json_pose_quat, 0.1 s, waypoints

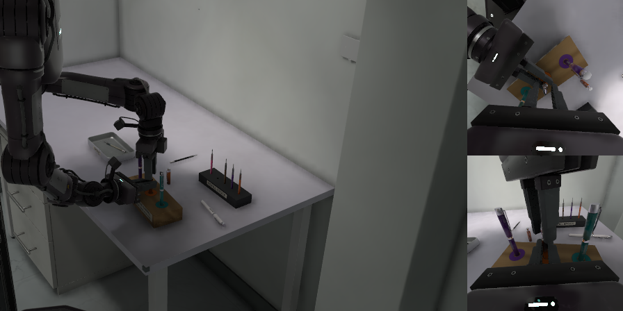R 349 96 75, 84 50 -21, 51 -86 0, 10. L 348 95 111, 0 0 -100, 41 91 0, 25. Base. Camera 204 -1386 998, 22 85 -48, 97 -22 6
{"right": {"position": [0.349, 0.096, 0.075], "rotation": [0.167, -0.750, -0.207, -0.606], "gripper": 0.010}, "left": {"position": [0.348, 0.095, 0.111], "rotation": [0.001, -0.211, -0.978, 0.000], "gripper": 0.025}, "base": [0.000, 0.000, 0.000]}

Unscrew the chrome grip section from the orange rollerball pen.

{"right": {"rotation": [0.166, -0.750, -0.203, -0.607], "gripper": 0.000}, "left": {"position": [0.348, 0.096, 0.111], "rotation": [-0.002, -0.208, -0.978, -0.004], "gripper": 0.000}}
